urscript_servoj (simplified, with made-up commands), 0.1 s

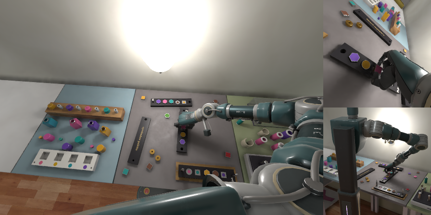R joints 56 61 -104 96 -72 22 116, 399 -190 28, 0 0 -100, 29 96 0, 12, tips 17 29 106, 18 66 107, 7 45 63, -10 43 56, -22 42 50. Torso joints 824. Base. Camera 120 -17 750, 52 -9 -85, -17 -99 0
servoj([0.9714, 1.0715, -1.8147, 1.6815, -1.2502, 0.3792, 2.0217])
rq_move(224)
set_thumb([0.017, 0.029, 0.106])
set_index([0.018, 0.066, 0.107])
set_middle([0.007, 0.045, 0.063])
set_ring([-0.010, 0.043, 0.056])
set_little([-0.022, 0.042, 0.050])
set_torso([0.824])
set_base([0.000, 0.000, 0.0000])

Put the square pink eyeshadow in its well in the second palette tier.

servoj([0.9611, 1.0648, -1.8096, 1.6696, -1.2411, 0.3773, 2.0080])
rq_move(255)
set_thumb([0.018, 0.034, 0.104])
set_index([0.019, 0.061, 0.105])
set_ring([-0.010, 0.042, 0.056])
set_little([-0.021, 0.041, 0.051])
